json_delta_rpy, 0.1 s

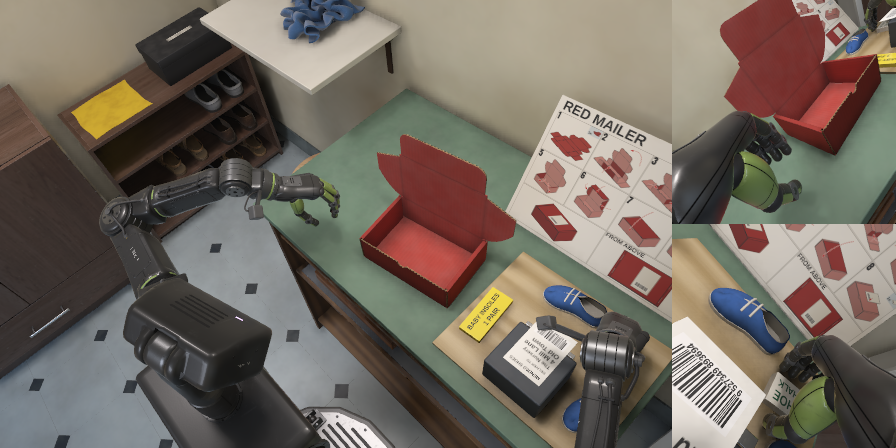R 597 -332 30, 2 -8 -100, 98 19 1, 55, tips 15 12 124, 21 82 125, 4 81 125, -13 82 122, -28 85 109. L 416 256 117, 16 -24 -96, -88 41 -25, 32, tips 15 -23 125, 21 -70 125, 4 -70 125, -12 -71 121, -27 -73 109. Base. Camera 82 -394 1025, 30 54 -79, 74 -66 -17

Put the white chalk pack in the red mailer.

{"right": {"position": {"x": -0.4, "y": 0.1, "z": -0.9}, "ring": {"ring_x": 0.0, "ring_y": -1.5, "ring_z": 0.0}, "little": {"little_x": 0.0, "little_y": -1.5, "little_z": 0.0}}}
